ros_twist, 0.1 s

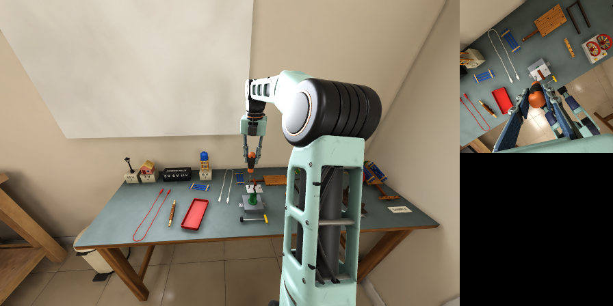R 545 -77 303, 0 -2 -100, -42 -91 2, 32. Base. Camera 9 119 666, 84 -16 -51, -18 -98 0

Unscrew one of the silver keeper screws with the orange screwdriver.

twist: {linear: {x: 0.000, y: 0.000, z: 0.000}, angular: {x: 0.04, y: 0.00, z: -2.14}}
gripper: {position: 0.000}
cmd_vel: {linear: {x: 0.000, y: 0.000}, angular: {z: 0.00}}
